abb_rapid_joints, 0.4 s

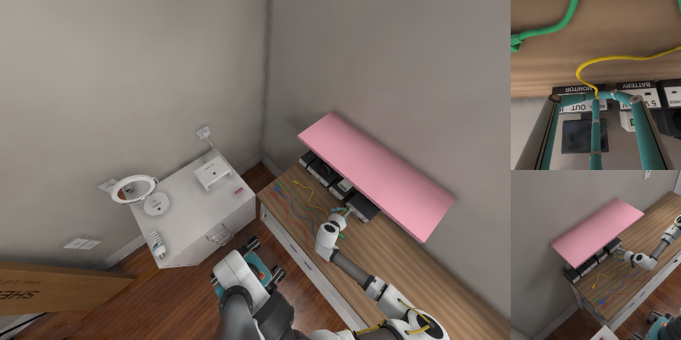R joints 90 39 -122 122 5 -79 58, 671 -100 801, 84 -4 -55, 34 82 46, 5, tips 0 -6 199, 7 7 200, -10 5 200. Torso joints 254. Base. Camera 126 42 1759, 30 36 -88, 76 -65 0
MoveAbsJ [89.6,39.1,-121.7,121.9,4.9,-78.8,58.0], vmax, fine, tool0;
g_MoveTo 5.0;
Set_thumb [0.0,-5.6,199.1];
Set_index [7.3,6.7,199.5];
Set_middle [-9.7,5.4,199.6];
Set_torso [254.3];
Set_base [0.0,0.0,0.0];

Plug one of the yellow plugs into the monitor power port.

MoveAbsJ [90.2,38.5,-121.9,120.0,5.2,-77.6,56.2], vmax, fine, tool0;
Set_thumb [0.0,8.1,194.1];
Set_index [-6.1,-4.2,194.3];
Set_middle [-9.1,5.6,199.4];
Set_base [0.1,-0.1,0.0];
